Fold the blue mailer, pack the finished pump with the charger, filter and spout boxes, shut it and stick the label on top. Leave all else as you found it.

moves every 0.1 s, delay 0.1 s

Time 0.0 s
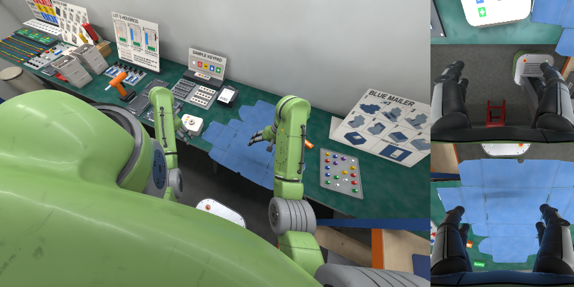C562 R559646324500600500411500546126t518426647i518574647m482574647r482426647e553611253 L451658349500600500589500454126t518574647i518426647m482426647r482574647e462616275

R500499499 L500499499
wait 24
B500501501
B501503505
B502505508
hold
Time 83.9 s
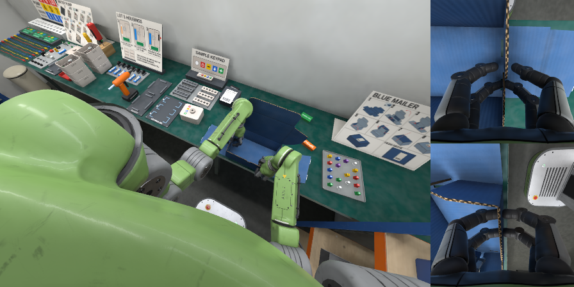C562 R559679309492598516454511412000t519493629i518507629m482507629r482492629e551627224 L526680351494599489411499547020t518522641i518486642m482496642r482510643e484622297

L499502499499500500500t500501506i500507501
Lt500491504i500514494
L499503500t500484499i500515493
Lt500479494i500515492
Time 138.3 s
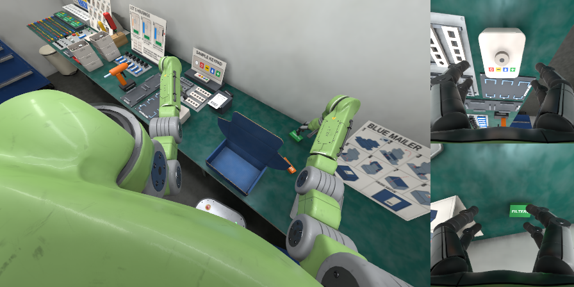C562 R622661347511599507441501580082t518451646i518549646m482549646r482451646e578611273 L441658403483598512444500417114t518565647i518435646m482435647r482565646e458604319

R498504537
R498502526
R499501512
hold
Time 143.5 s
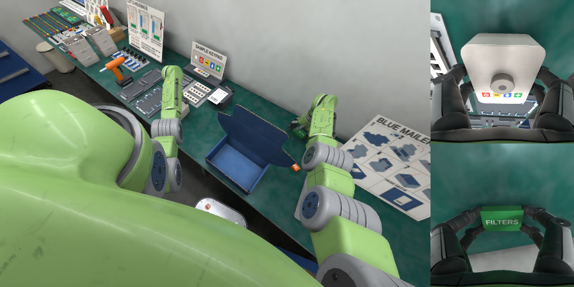C562 R622675362512599508444500583063t519460642i518539642m482539642r482460642e582599288 L441669404483598511446500416095t518556647i518445647m482445647r482556647e458608320

R500482498 L500483499
R500465497500499500500 L501467498
R499456492500494501500 L504455495500504500500
R498457484499487501500 L508453490499510500500
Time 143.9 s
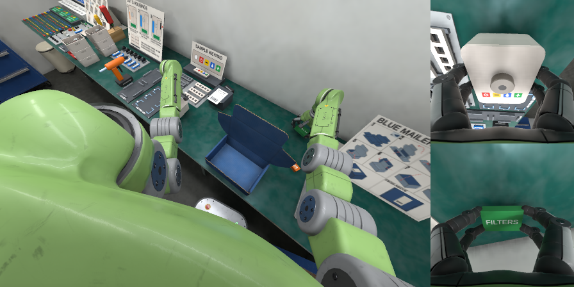C562 R622665362512599508442500581063t519460642i518539642m482539642r482460642e581600287 L441660403483598511445500417095t518556647i518445647m482445647r482556647e458606319

R497469478498479501500 L514463484498517499500
R496483474497473501500 L519478479498523499500
R496491473496471501500 L521487477498527499500
R496493473497471502500 L522490477498528499500
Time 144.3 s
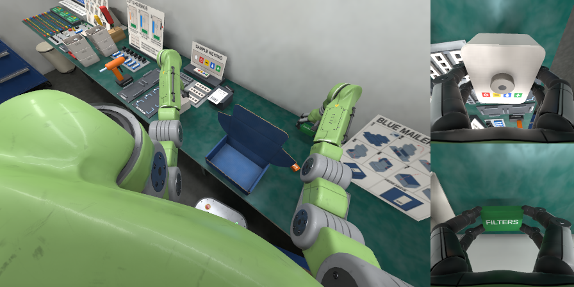C562 R620654353508599509418501558063t519460642i518539642m482539642r482460642e580603280 L448648397487598514424499436095t518556647i518445647m482445647r482556647e460603314

R496494473497471502500 L522491476498527499500
R496493472498471501500 L522491476498527499500
R496493472499471501500 L522490476499527499500
R496494473499471502500 L522490476500527499500e504508483
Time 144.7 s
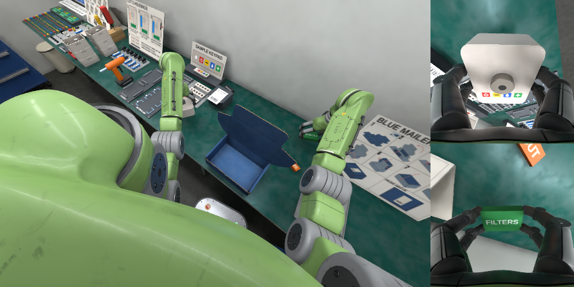C562 R618651342503600509402501518063t519460642i518539642m482539642r482460642e579605272 L457644387495599515404499472095t518556647i518445647m482445647r482556647e462605304

R496494473498471502500e500499493 L522491477500528499500e503507484
R496494473499471501500 L522491477500528499500
R496494472500471501500 L521491477501527499500
R496494472500470502500 L521491477502527499500
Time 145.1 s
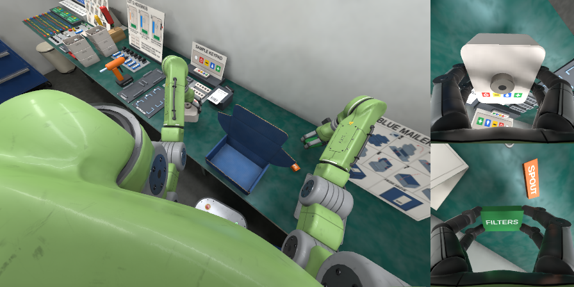C562 R617649330498600508403500474063t519460642i518539642m482539642r482460642e577607264 L467641378503598517401500513095t518556647i518445647m482445647r482556647e463608296

R496494473500470502500 L520491478502525499500
R496494473501471502500 L516493481502521500500e502507490
R495494473501471502500 L510495489501512500500e501507497
R495494473502471502500
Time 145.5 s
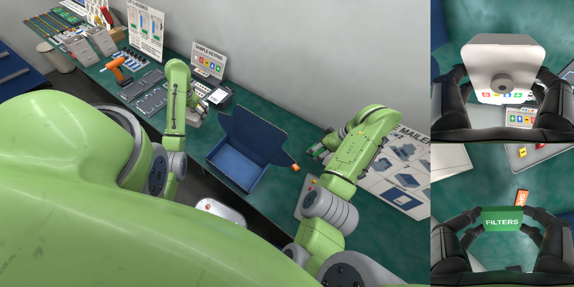C562 R615647319492599507424499435063t519460642i518539642m482539642r482460642e575605256 L475638370509598519411499545095t518556647i518445647m482445647r482556647e464610289

R496494475502473501500
R496495478501477501500
R498497487500486501500
R499499495
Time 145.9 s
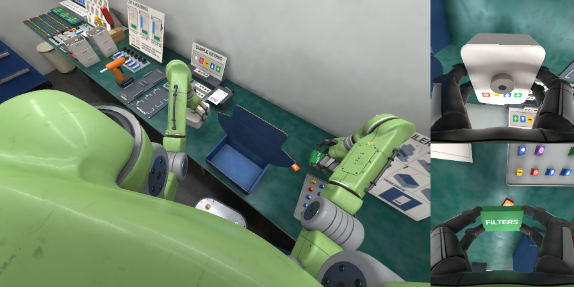C562 R613645310488599507453500412063t519460642i518539642m482539642r482460642e572602248 L475639370509598518411500546095t518556647i518445647m482445647r482556647e464612289

hold
hold
hold
hold
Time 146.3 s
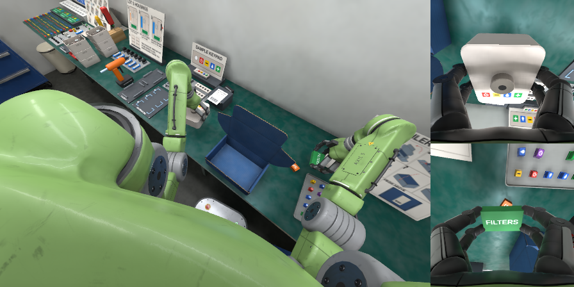C562 R613646309488599506454499411063t519460642i518539642m482539642r482460642e572602248 L475639370509598518411500546095t518556647i518445647m482445647r482556647e464612289

L499498498
R500499499
hold
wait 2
B495505496
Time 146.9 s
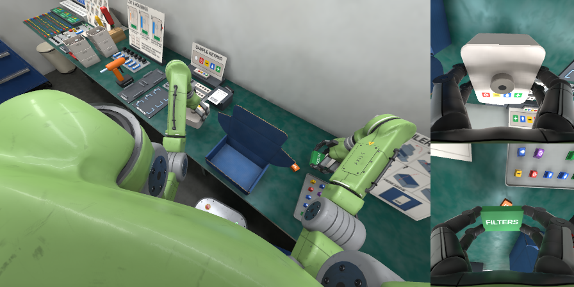C562 R613645309488599506454499411063t519460642i518539642m482539642r482460642e572601248 L475639370509598518411500546095t518556647i518445647m482445647r482556647e464612289

B485514488
B475523480
L493498496 B467531474
B461537469
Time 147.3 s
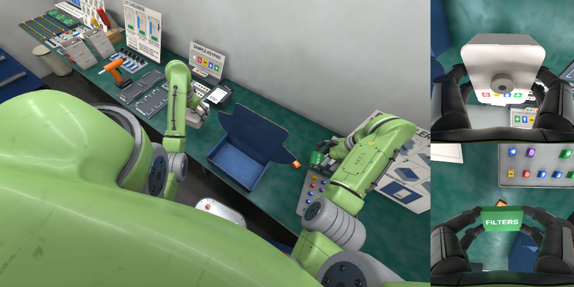C562 R612646308487599505454499411063t519460642i518539642m482539642r482460642e569601247 L474639369508598518411499546095t518556647i518445647m482445647r482556647e461612287

B457541466
B457542465
B459540466
B464535470
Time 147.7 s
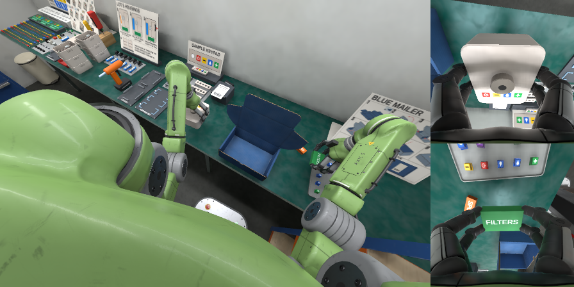C562 R613645310488599506454500411063t519460642i518539642m482539642r482460642e572601249 L475639370509598518411500546095t518556647i518445647m482445647r482556647e464612290

B470529476
B478520482
B488511490
hold
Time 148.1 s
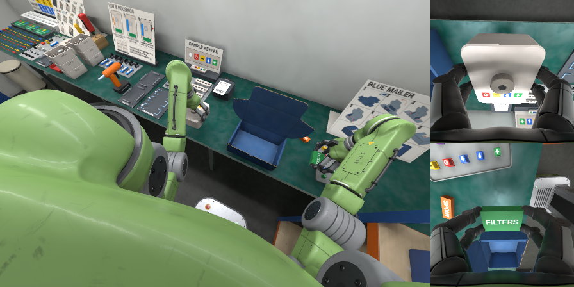C562 R614645310488599506454500411063t519460642i518539642m482539642r482460642e574602249 L476639370510598518411500546095t518556647i518445647m482445647r482556647e466612290

hold
hold
hold
hold
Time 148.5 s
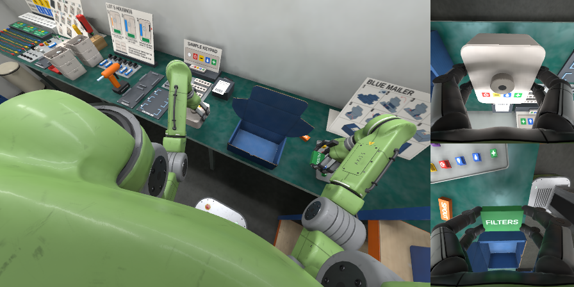C562 R613646309487599506454499411063t519460642i518539642m482539642r482460642e571601248 L475639370509598518411500546095t518556647i518445647m482445647r482556647e463612289

hold
hold
hold
hold
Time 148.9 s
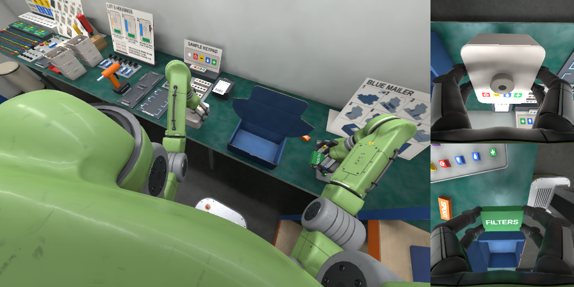C562 R613645309488599506454500411063t519460642i518539642m482539642r482460642e573601248 L475639370509598518411500546095t518556647i518445647m482445647r482556647e465612289

hold
L515499493
L532500486
L544500483
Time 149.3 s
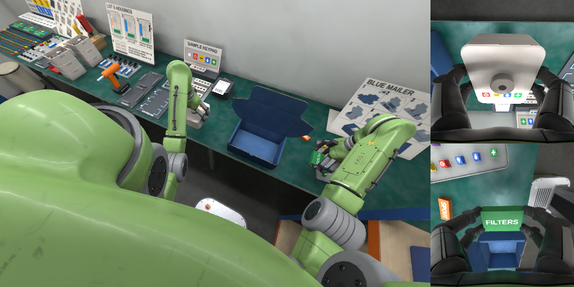C562 R613645309488599506454499411063t519460642i518539642m482539642r482460642e572601248 L478639368509598518411500546095t518556647i518445647m482445647r482556647e465612288

L550501482
L552501481
L551502481
L551502481
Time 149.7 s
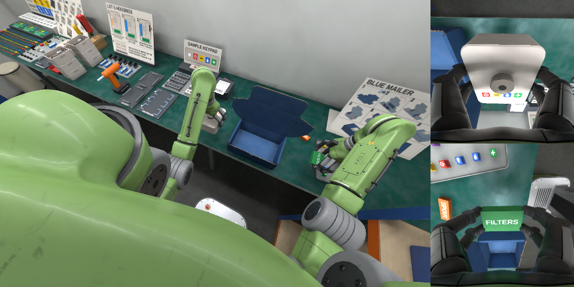C562 R613645309488599506454499411063t519460642i518539642m482539642r482460642e572601248 L499641361508598518411499546095t518556647i518445647m482445647r482556647e469612285

L551501481
L551501481e516500504
L551501481e519500505
L551502481e521498505
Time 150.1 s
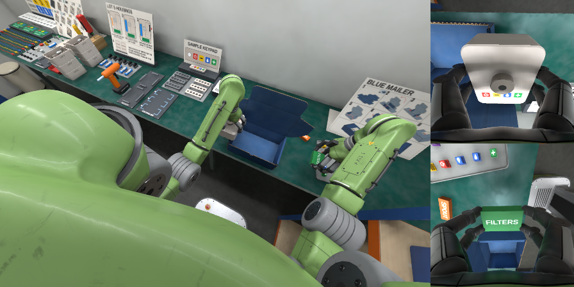C562 R613645309488599506454499411063t519460642i518539642m482539642r482460642e572601248 L522642354508598518411499545095t518556647i518445647m482445647r482556647e475611285

L549504482
L539514485
L528524489500501499500
L514532494
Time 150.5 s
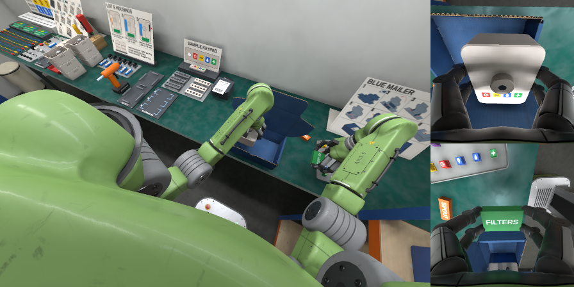C562 R613645309488599506454499411063t519460642i518539642m482539642r482460642e572601248 L542645346508598518411499546095t518556647i518445647m482445647r482556647e483611287

L504534498
L499532500
L497529500
L497523500
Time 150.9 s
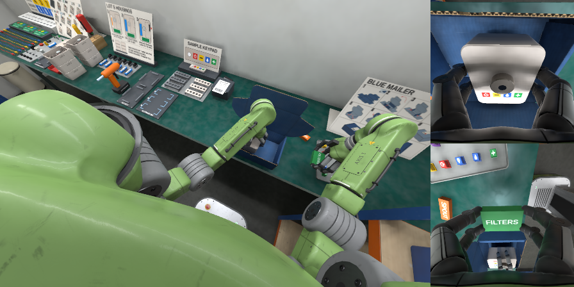C562 R613645309488599506454499411063t519460642i518539642m482539642r482460642e572601248 L547660345509598518411500546095t518556647i518445647m482445647r482556647e483617286

L498517500
L498509499
hold
hold
